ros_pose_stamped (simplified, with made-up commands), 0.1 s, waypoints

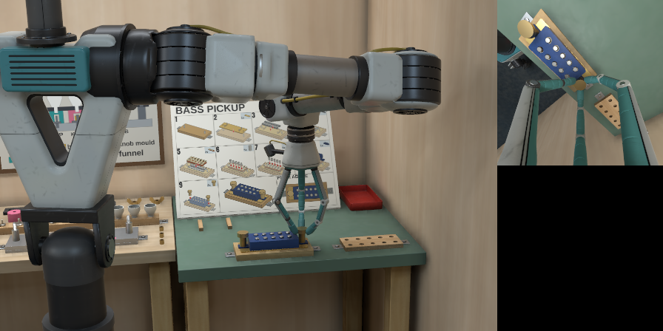R 450 -362 52, -1 0 -100, 54 -84 0, 19, tips 0 -16 198, 15 7 199, -13 9 199. Base. Camera -1154 -473 653, 95 13 -27, 13 -99 -3
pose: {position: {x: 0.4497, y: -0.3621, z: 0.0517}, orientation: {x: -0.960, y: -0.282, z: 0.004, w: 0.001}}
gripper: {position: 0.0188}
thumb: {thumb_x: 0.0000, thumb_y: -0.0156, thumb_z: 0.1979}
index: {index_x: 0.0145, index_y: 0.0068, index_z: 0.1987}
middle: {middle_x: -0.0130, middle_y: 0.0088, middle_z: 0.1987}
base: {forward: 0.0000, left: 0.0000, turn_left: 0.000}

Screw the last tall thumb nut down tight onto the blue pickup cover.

pose: {position: {x: 0.4497, y: -0.3620, z: 0.0517}, orientation: {x: -0.960, y: -0.279, z: 0.004, w: 0.001}}
gripper: {position: 0.0059}
thumb: {thumb_x: 0.0000, thumb_y: -0.0166, thumb_z: 0.1979}
index: {index_x: 0.0155, index_y: 0.0068, index_z: 0.1987}
middle: {middle_x: -0.0140, middle_y: 0.0088, middle_z: 0.1987}
base: {forward: 0.0000, left: -0.0003, turn_left: 0.000}
